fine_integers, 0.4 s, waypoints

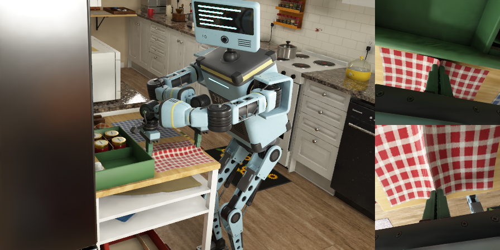R 315 87 35, 1 0 -100, 0 -100 0, 2. L 562 78 34, 0 -1 -100, -2 -100 1, 2. Base. Camera 1272 1506 848, -49 -78 -39, -86 51 6
31462,8701,3510,-31368,69,-81,195,56228,7764,3416,31315,-298,24,195,0,0,0

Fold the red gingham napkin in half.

31494,8711,7870,-31401,70,-54,188,56149,7807,7715,31317,-292,-5,157,0,13,1
